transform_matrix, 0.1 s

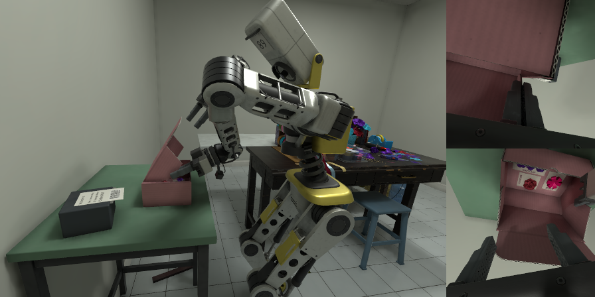R 419 -68 1059, 61 13 -78, -45 87 -21, 72. L 468 101 907, 90 11 -42, -13 99 -2, 3. Base. Camera 359 728 1169, -7 -96 -26, -100 6 4
right matrix: -0.653 -0.446 0.613 0.419 -0.474 0.871 0.129 -0.068 -0.591 -0.206 -0.780 1.059; gripper: 0.072
left matrix: -0.418 -0.132 0.899 0.468 -0.070 0.991 0.113 0.101 -0.906 -0.016 -0.424 0.907; gripper: 0.003
base: 0.000 0.000 0.000

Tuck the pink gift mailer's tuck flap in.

right matrix: -0.597 -0.570 0.565 0.421 -0.610 0.780 0.141 -0.057 -0.521 -0.260 -0.813 1.075
left matrix: -0.419 -0.133 0.898 0.469 -0.070 0.991 0.114 0.101 -0.905 -0.015 -0.424 0.907; gripper: 0.005
